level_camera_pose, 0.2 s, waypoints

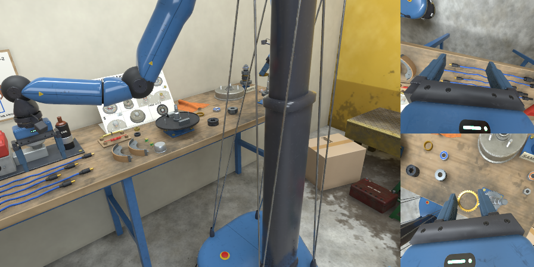R 323 359 1500, -50 84 20, 38 1 92, 49. L -508 388 709, 0 100 0, -79 0 -61, 94. Base. Camera 569, -3 43 90, 100 8 0
R581590625450584520538501592049 L373597427500600500421500439094 B500500500

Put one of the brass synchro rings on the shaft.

R584586631453584528551500586039
